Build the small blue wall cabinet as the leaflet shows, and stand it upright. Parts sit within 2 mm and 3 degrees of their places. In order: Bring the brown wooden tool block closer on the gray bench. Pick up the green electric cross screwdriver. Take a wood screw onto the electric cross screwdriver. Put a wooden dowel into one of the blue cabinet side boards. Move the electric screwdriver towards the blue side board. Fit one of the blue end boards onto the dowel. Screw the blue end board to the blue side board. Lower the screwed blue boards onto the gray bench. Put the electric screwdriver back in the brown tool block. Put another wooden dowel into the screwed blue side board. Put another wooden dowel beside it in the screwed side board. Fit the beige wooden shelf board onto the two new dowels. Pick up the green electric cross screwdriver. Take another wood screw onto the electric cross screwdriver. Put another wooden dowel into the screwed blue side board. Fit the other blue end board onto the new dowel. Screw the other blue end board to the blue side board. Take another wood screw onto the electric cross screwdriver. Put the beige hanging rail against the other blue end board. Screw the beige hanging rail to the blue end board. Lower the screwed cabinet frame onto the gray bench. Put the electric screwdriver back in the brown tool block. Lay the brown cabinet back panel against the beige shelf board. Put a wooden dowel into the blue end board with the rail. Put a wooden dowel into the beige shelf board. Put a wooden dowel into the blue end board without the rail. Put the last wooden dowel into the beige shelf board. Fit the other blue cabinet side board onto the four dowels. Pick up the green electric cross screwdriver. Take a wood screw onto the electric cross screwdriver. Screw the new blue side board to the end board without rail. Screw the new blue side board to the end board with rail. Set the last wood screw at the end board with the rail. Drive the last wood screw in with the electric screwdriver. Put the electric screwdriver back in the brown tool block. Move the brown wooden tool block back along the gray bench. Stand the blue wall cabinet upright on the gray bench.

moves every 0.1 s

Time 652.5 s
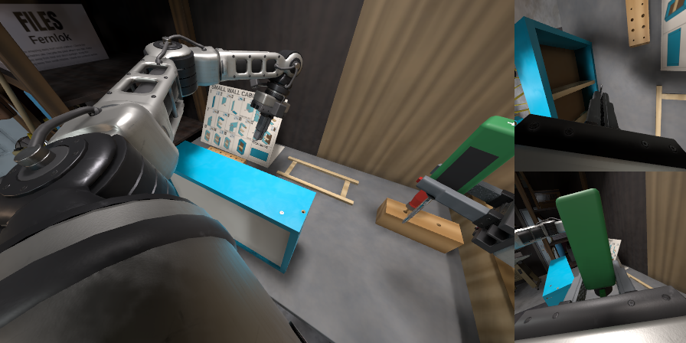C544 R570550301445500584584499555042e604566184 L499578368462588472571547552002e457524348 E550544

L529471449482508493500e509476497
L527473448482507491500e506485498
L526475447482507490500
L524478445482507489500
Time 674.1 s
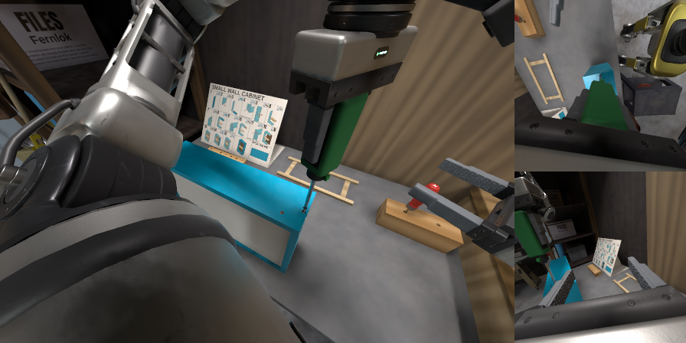C544 R570550301445500584584499555096e604566185 L523537298501600500417501444042e468501342 E550544

hold
hold
L500511501
hold
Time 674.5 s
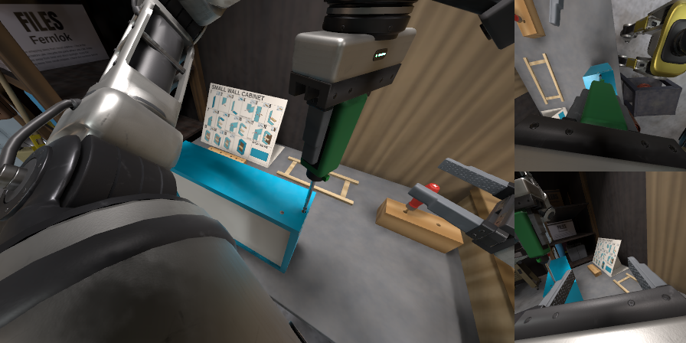C544 R570550301445500584584499555096e604566185 L523537298501600500417501444042e468502343 E550544

L500511501
hold
L499511501
hold
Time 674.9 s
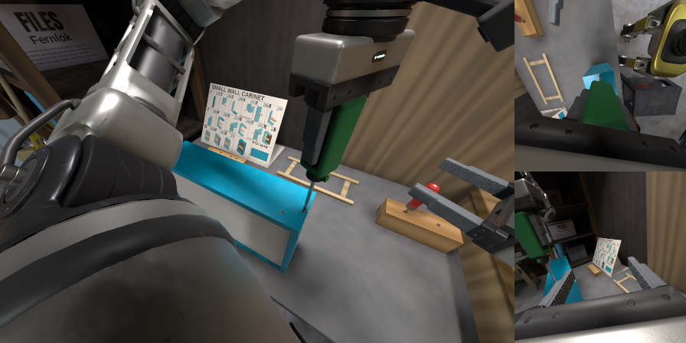C544 R570550301445500584584499555096e604566185 L522538298501600500417501444042e468502343 E550544

L500511501
L500511501
hold
hold
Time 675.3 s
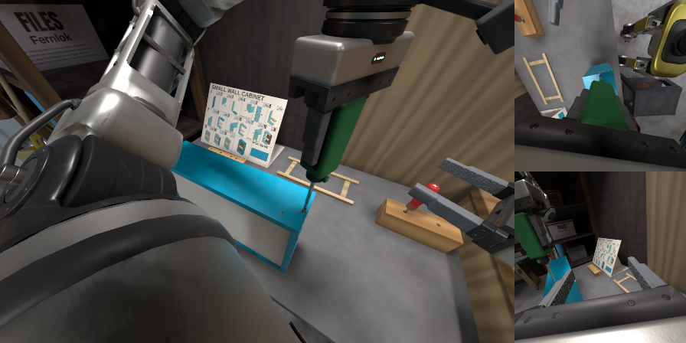C544 R570550301445500584584499555096e604566185 L522538298501600500417501444042e468502343 E550544

L499511501
hold
L500511500
hold
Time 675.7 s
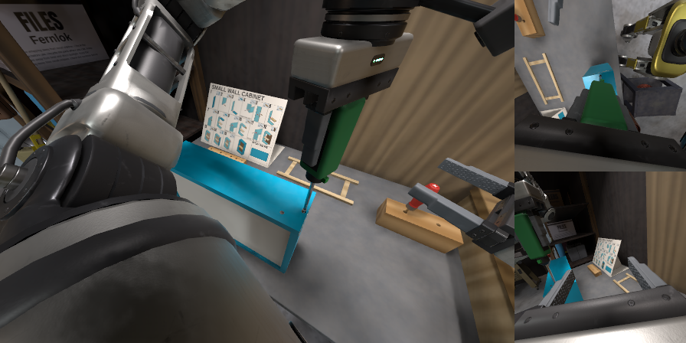C544 R570550301445500584584499555096e604566185 L522538298501600500417501444042e468502343 E550544

hold
hold
L499510501
hold
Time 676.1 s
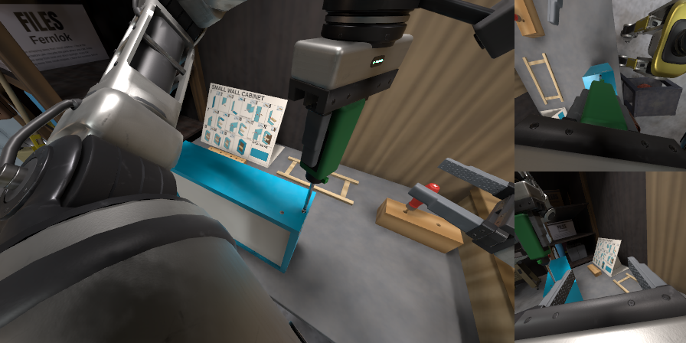C544 R570550301445500584584499555096e604566185 L522539298501600500417501444042e468502343 E550544

L500511501
hold
L500511501
hold
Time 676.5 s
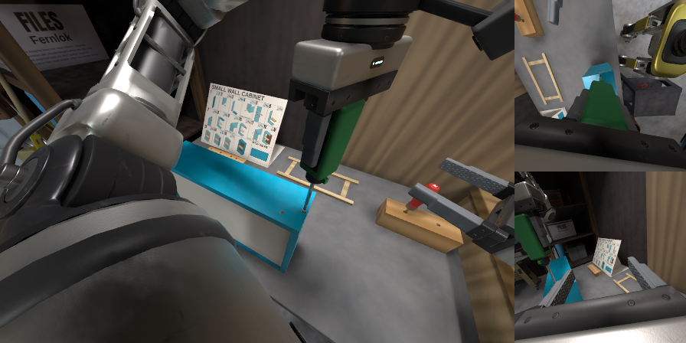C544 R570550301445500584584499555096e604566185 L523539298501600500417500444042e468502343 E550544

L499512501
hold
hold
hold
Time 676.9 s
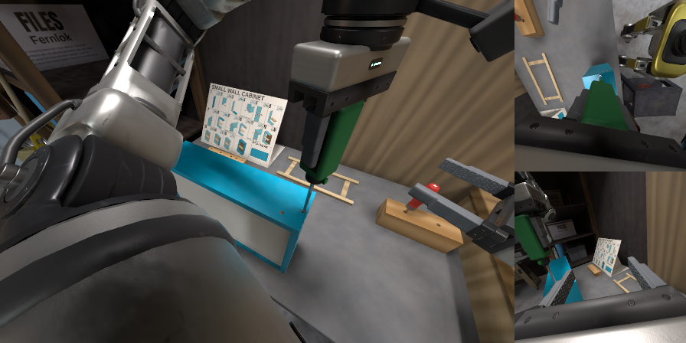C544 R570550301445500584584499555096e604566185 L522539298501600500417501444042e468502343 E550544

hold
L500511500
L500512500
hold
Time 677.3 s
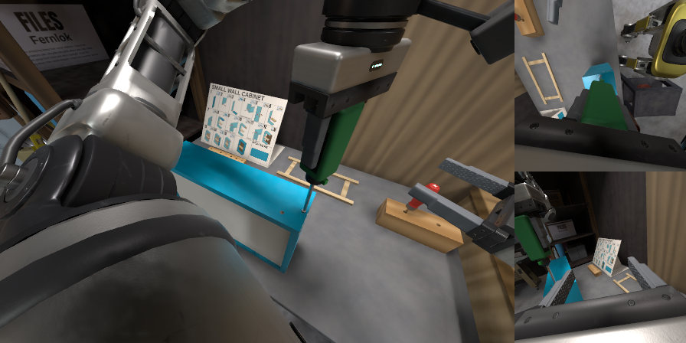C544 R570550301445500584584499555096e604566185 L523539298501600500418501443042e468502343 E550544

hold
hold
hold
L499512501
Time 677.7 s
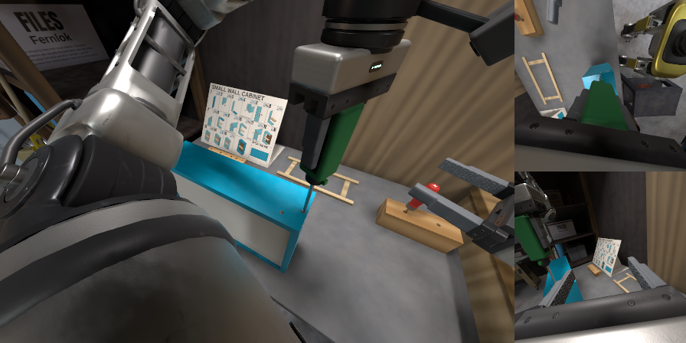C544 R570550301445500584584499555096e604566185 L523540298501600500418501443042e468502343 E550544

hold
hold
hold
hold
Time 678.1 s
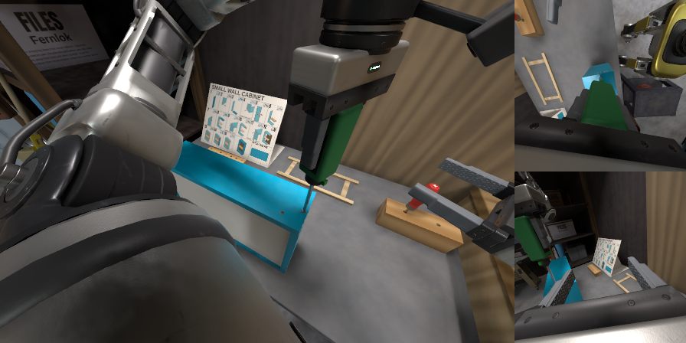C544 R570550301445500584584499555096e604566185 L522540298501600500418501443042e468503343 E550544

hold
hold
L500512501
hold
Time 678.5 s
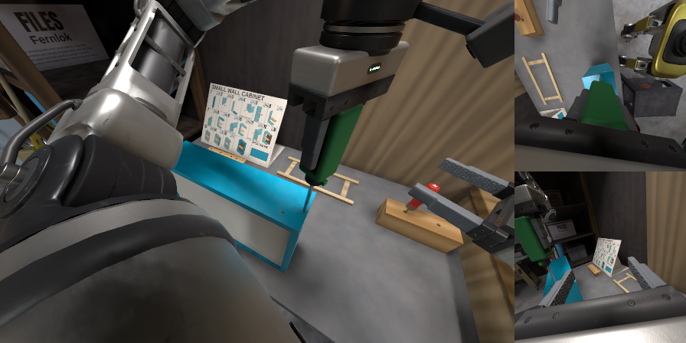C544 R570550301445500584584499555096e604566185 L523540298501600500418501443042e468503343 E550544

hold
hold
hold
hold
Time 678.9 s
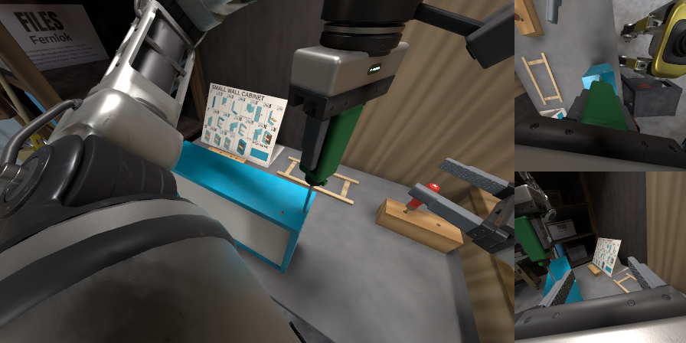C544 R570550301445500584584499555096e604566185 L523540298501600500417501444042e468503343 E550544

L499512501
hold
hold
L500510501
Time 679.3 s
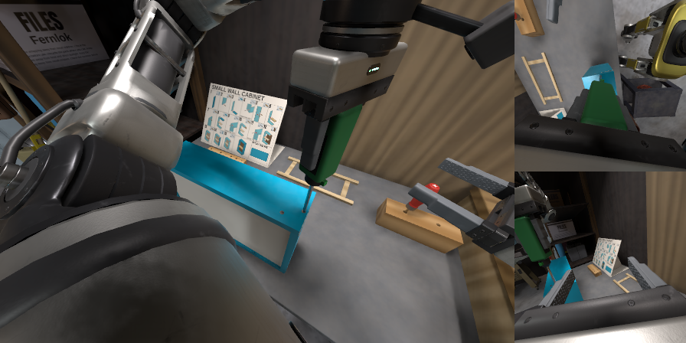C544 R570550301445500584584499555096e604566185 L522540298501600500418501443042e467503343 E550544

L500508501
L499503500
L499499500
L498493500
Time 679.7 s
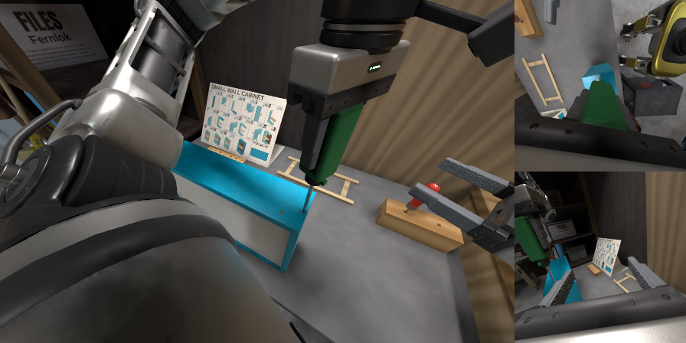C544 R570550301445500584584499555096e604566184 L522540298501600499416500445042e467503343 E550544

L498485500
L498477500
L500473500
L501476500
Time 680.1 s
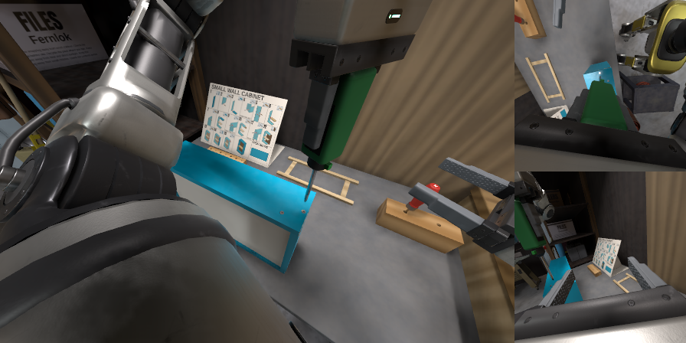C544 R570550301445500584584499555096e604566184 L522531298500600500416500445042e468500341 E550544

L501482500
L500491500
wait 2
L500499500
hold
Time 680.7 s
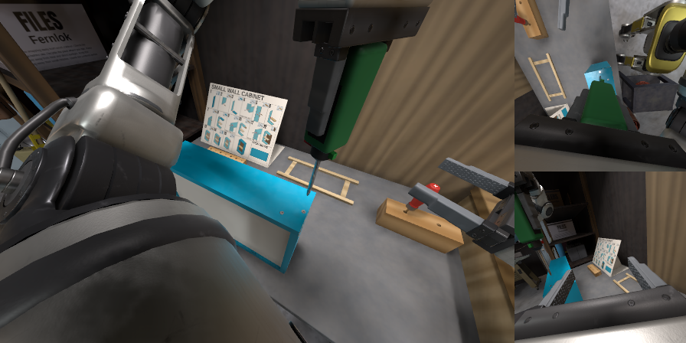C544 R570550301445500584584499555096e604566184 L522527298500600500416500445042e469498340 E550544

B500500497
B500500487
B500500474
B500500460
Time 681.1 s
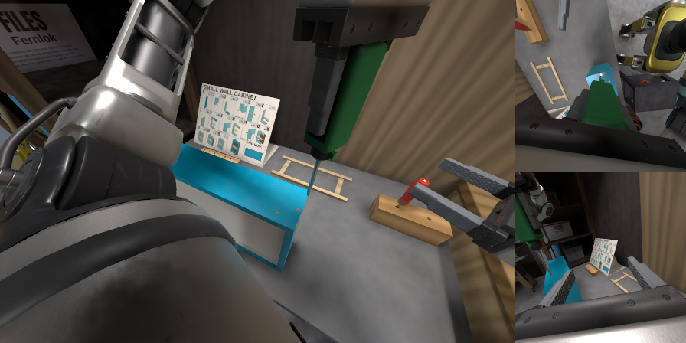C544 R570550301445500584584499555096e604566186 L522527298500600500416500445042e467498340 E550544

R501500499 L501499499 B500500448
B500500438
R501500499 B500500431
B500500426
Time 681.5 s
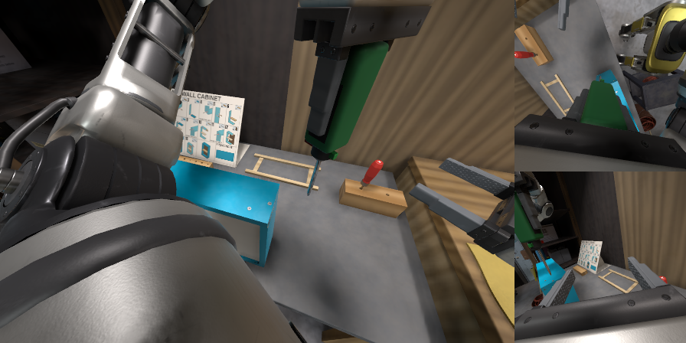C544 R570550301445500584584499555096e604566184 L522527298500600500416500445042e469498340 E550544

B500500425
B500500426
B500500430
B500500437
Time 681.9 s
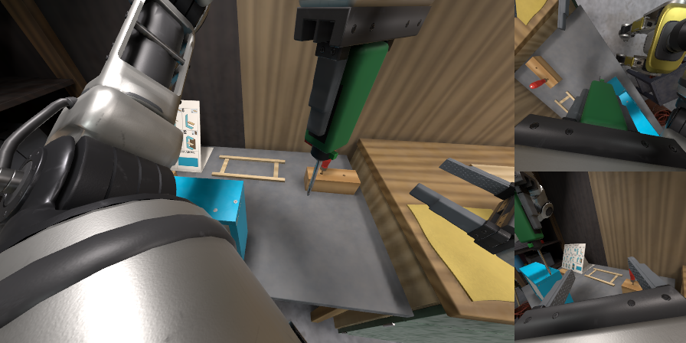C544 R570550300445500584584499555096e604566187 L522527298500600500416500445042e466498340 E550544

B500500446
B500500457
B500500469
R499500501 B500500484
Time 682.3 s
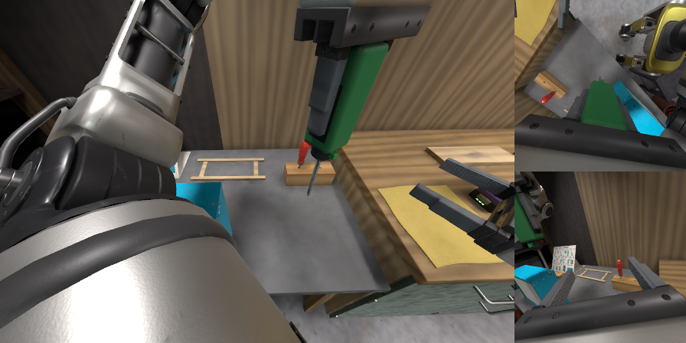C544 R570550301445500584584499555096e604566184 L522527298500600500416500445042e469498340 E550544

L499500500
hold
hold
R500500500 L500499500
hold
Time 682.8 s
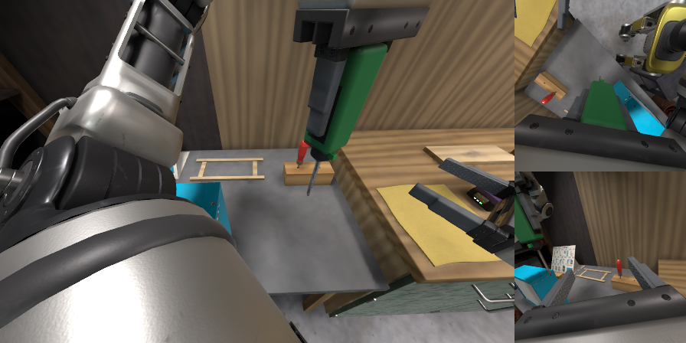C544 R570550301445500584584499555096e604566184 L522527298500600500416500445042e469498340 E550544

hold
L507504509500502500500e497499500
L516510519500504500500e498502501
L525518531500506500500e504511505
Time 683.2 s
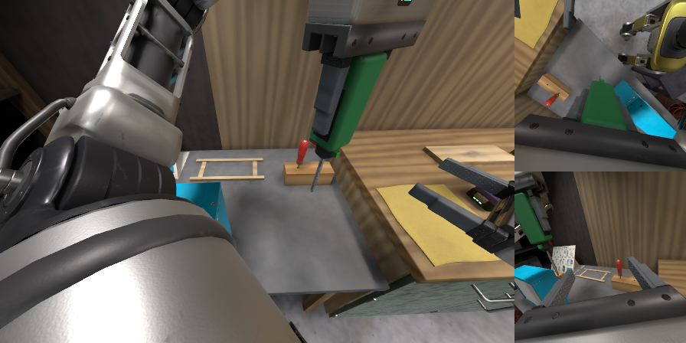C544 R570550301445500584584499555096e604566184 L525529302500600500415500448042e469498341 E550544

L531524540500508500500e509518508
L532528544500509500500e510520508
L531530545501510499500e510520507
L529531545501510499500e511520506
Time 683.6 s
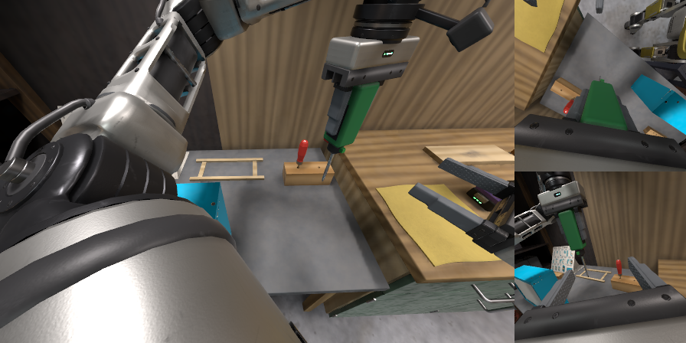C544 R570550301445500584584499555096e604566184 L540543322500600499408500461042e473506344 E550544

L528531546501509500500e512517504
L527532546501509500500
L525532546501509499500
L523533547500510499500
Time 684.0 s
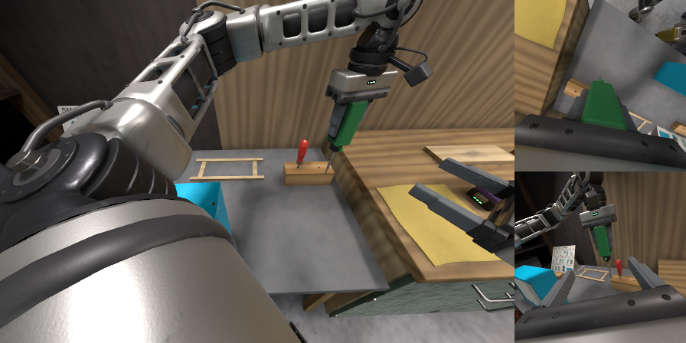C544 R570550301445500584584499555096e604566184 L549555339500600499404499472042e478514345 E550544

L521533548500510499500
L520532549501510499500
L518531550501510499500
L516530551501510500500
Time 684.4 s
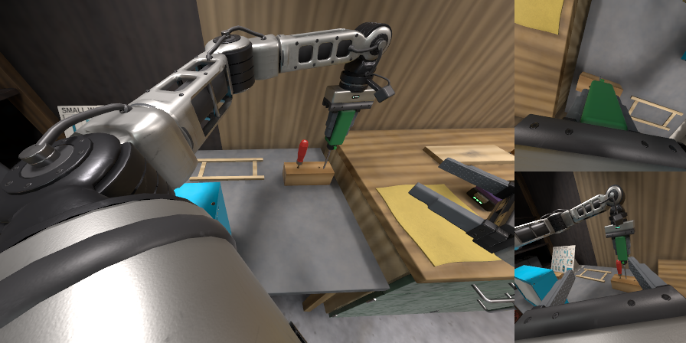C544 R570550301445500584584499555096e604566184 L558571363500600499401500488042e487521345 E550544

L513529550501510500500
L510522540501509499500
L506514528501506499500
L503505515
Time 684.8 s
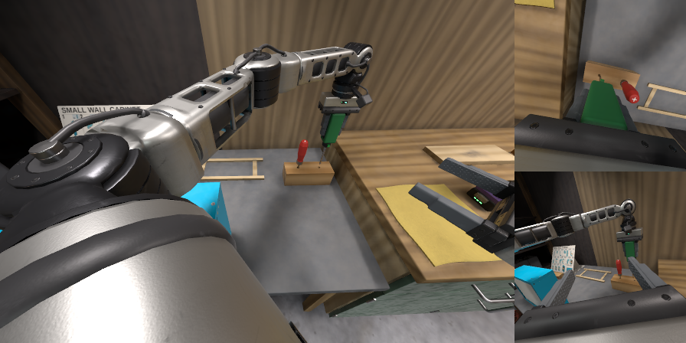C544 R570550301445500584584499555096e604566184 L561580378500600499400500498042e499527340 E550544

L502500505501501500500
L501498500
hold
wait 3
L500500499
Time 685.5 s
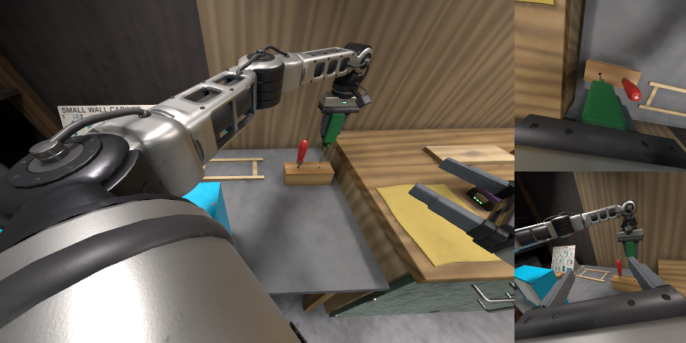C544 R570550301445500584584499555096e604566184 L561580379500600500400500499042e501527340 E550544

L500501499
L501503499
L501504499
L501504499
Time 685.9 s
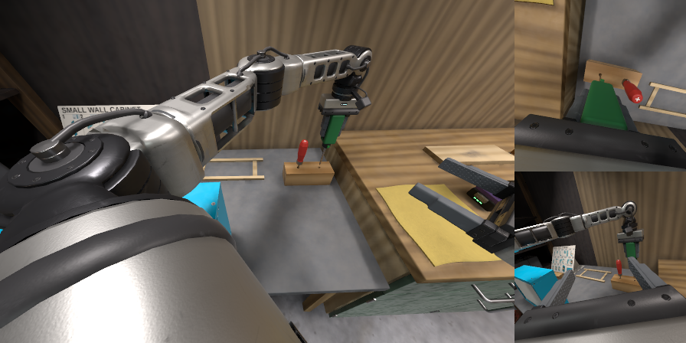C544 R570550301445500584584499555096e604566184 L562582379500600500400500499042e501528340 E550544

L500504499
L500504499
L500505499
L500505500
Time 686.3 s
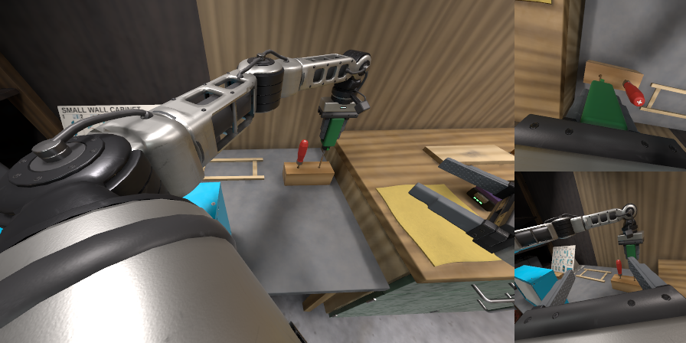C544 R570550301445500584584499555096e604566184 L562584378500600500400500499042e501529340 E550544

L500505500
L500504500
L500504500
L500504500
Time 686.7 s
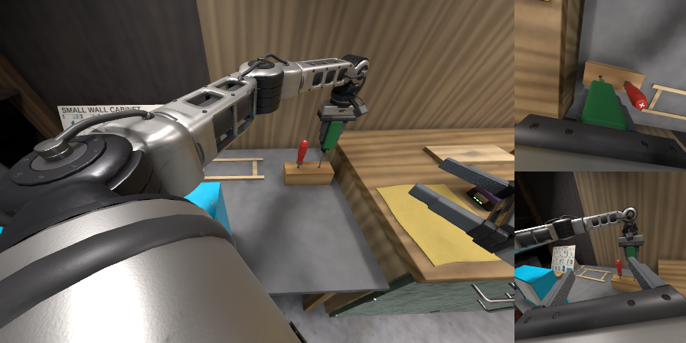C544 R570550301445500584584499555096e604566184 L562587378500600500400500499042e501530340 E550544

L500504499
L500504499
L500505500
L500505500
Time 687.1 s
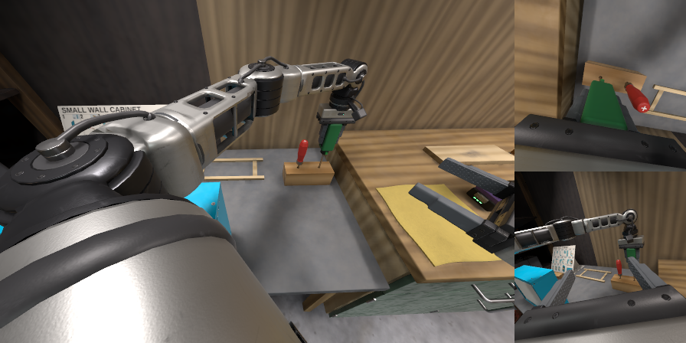C544 R570550301445500584584499555096e604566184 L562589378500600500400500499042e501531340 E550544

L500505500
L500504500
L500503500
L500502500
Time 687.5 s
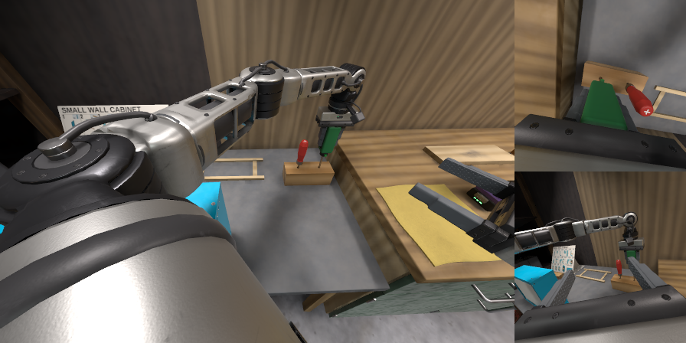C544 R570550301445500584584499555096e604566184 L562591378500600500400500499042e501532340 E550544

hold
hold
hold
L500501499
L500505499
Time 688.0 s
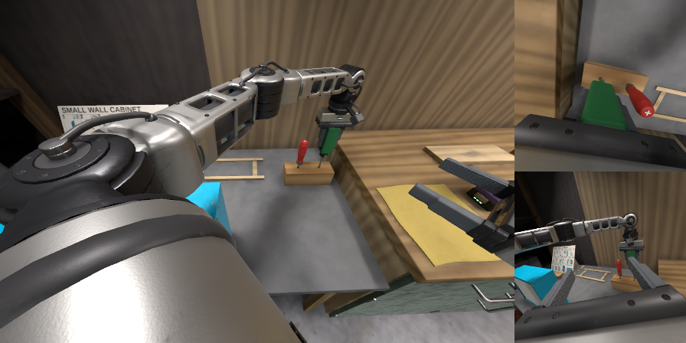C544 R570550301445500584584499555096e604566184 L562592378500600500400500499042e501533340 E550544

L500510500
L500513500
L500514500
L500512500
